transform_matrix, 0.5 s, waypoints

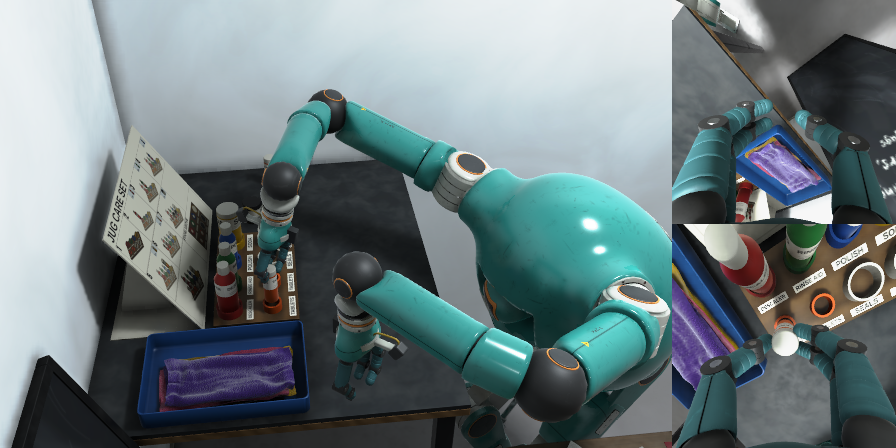R 521 -297 120, 13 -15 -98, -75 -66 0, 21, tips 0 -20 145, 12 18 146, -12 19 147. L 523 77 164, 1 0 -100, 88 48 0, 24, tips 0 21 145, 12 -20 146, -12 -21 146. Base. Camera 900 772 1110, -35 -71 -61, -89 46 -3
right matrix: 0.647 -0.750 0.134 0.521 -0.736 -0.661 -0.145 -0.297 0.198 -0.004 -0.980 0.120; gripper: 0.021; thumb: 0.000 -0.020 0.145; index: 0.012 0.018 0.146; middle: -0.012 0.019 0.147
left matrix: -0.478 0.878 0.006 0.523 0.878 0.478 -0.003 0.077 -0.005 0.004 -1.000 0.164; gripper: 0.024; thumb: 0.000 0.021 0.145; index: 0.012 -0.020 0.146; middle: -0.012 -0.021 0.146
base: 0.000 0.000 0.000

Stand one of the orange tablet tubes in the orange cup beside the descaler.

right matrix: 0.650 -0.747 0.135 0.523 -0.734 -0.664 -0.143 -0.298 0.197 -0.006 -0.980 0.113; gripper: 0.006; thumb: 0.000 -0.012 0.143; index: 0.012 0.013 0.145; middle: -0.012 0.012 0.145
left matrix: -0.485 0.875 0.004 0.523 0.875 0.485 0.000 0.077 -0.002 0.004 -1.000 0.164; thumb: 0.000 0.022 0.146; middle: -0.012 -0.021 0.147
